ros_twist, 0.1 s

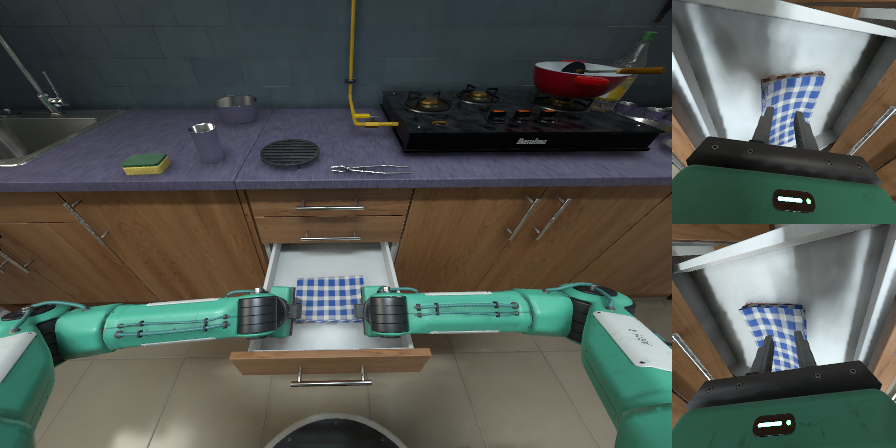R 471 -79 541, 51 11 -85, -85 -5 -52, 30. L 469 112 542, 51 -19 -84, 85 -3 53, 30. Base. Head 0 42. Camera 137 0 1159, 74 0 -67, 0 -100 0

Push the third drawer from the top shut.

right_twist: {linear: {x: -0.001, y: 0.000, z: 0.036}, angular: {x: 0.00, y: 0.00, z: 0.00}}
right_gripper: {position: 0.030}
left_twist: {linear: {x: -0.002, y: 0.001, z: 0.036}, angular: {x: 0.00, y: 0.00, z: 0.00}}
left_gripper: {position: 0.030}
cmd_vel: {linear: {x: 0.000, y: 0.000}, angular: {z: 0.00}}
head: {pan: 0.00, tilt: 0.00}
